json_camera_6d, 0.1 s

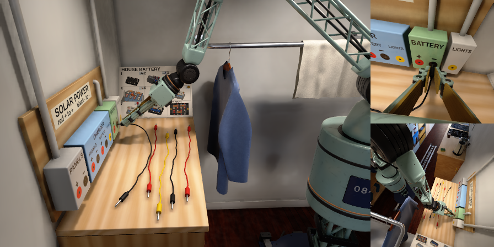R -252 -15 1065, -77 59 22, -6 -41 91, 14. Base. Camera 541, -2 -91 -41
{"arm": {"position": [-0.252, -0.015, 1.065], "rotation": [-0.631, -0.691, -0.351, -0.055, -0.412, 0.910], "gripper": 0.014}, "base": [0.000, 0.000, 0.000]}

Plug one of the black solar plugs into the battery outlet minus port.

{"arm": {"position": [-0.264, -0.015, 1.065], "rotation": [-0.619, -0.702, -0.354, -0.055, -0.410, 0.910], "gripper": 0.000}, "base": [0.000, 0.000, 0.001]}
